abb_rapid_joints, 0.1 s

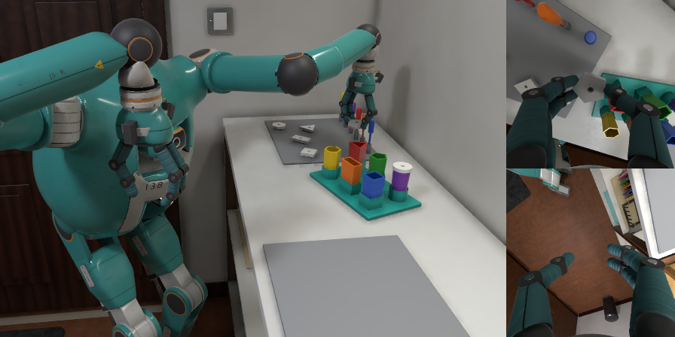R joints 116 90 -60 117 116 -106 41, 401 -273 1068, 0 -1 -100, 95 31 0, 48, tips 0 -33 145, 12 32 147, -12 33 146. L joints 125 13 97 102 -100 -97 69, 427 481 975, 0 1 -100, 93 -36 -1, 35, tips 0 27 145, 12 -25 146, -12 -25 146. Torso joints 406. Base. Camera 922 -712 1434, -53 73 -44, 81 59 1
T_ROB_R: MoveAbsJ [116.1,90.1,-59.8,117.1,116.5,-105.7,40.9], vmax, fine, tool0;
T_ROB_R: g_MoveTo 48.3;
T_ROB_R: Set_thumb [0.0,-33.2,145.2];
T_ROB_R: Set_index [11.5,32.0,146.6];
T_ROB_R: Set_middle [-11.5,32.6,146.2];
T_ROB_L: MoveAbsJ [124.7,12.9,97.3,102.0,-100.4,-96.9,69.3], vmax, fine, tool0;
T_ROB_L: g_MoveTo 35.1;
T_ROB_L: Set_thumb [0.0,26.9,145.0];
T_ROB_L: Set_index [11.5,-25.3,146.5];
T_ROB_L: Set_middle [-11.5,-25.4,146.4];
Set_torso [405.5];
Set_base [0.0,0.0,0.0];

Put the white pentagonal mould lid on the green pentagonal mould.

T_ROB_R: MoveAbsJ [116.3,90.1,-59.7,117.0,116.5,-105.8,41.0], vmax, fine, tool0;
T_ROB_R: Set_thumb [0.0,-33.3,145.1];
T_ROB_R: Set_index [11.5,32.3,146.1];
T_ROB_R: Set_middle [-11.5,32.3,146.2];
T_ROB_L: MoveAbsJ [127.1,8.3,98.4,98.6,-100.3,-97.7,70.3], vmax, fine, tool0;
T_ROB_L: g_MoveTo 20.3;
T_ROB_L: Set_thumb [0.0,16.0,141.9];
T_ROB_L: Set_index [11.5,-17.0,144.7];
T_ROB_L: Set_middle [-11.5,-16.5,144.3];
Set_base [-0.1,0.0,0.0];
